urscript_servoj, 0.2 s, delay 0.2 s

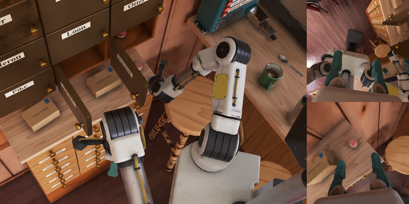R joints 91 61 38 129 20 -53 149, 310 -511 1062, 35 -64 -69, -92 -35 -15, 62. L joints 35 30 104 77 150 -108 -120, 341 -19 1524, 0 0 -100, 0 -100 0, 72. Torso joints 903. Camera 305 263 2428, -2 -44 -90, -98 -19 12
servoj([1.5892, 1.0620, 0.6631, 2.2439, 0.3454, -0.9302, 2.6089]) # right
rq_move(35) # right
servoj([0.6183, 0.5196, 1.8192, 1.3450, 2.6107, -1.8901, -2.0861]) # left
rq_move(0) # left
set_torso([0.903])

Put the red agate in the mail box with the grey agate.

servoj([1.5578, 1.1614, 0.5412, 2.1872, -0.0013, -1.0378, 2.5666]) # right
servoj([0.6174, 0.5195, 1.8183, 1.3448, 2.6107, -1.8904, -2.0859]) # left
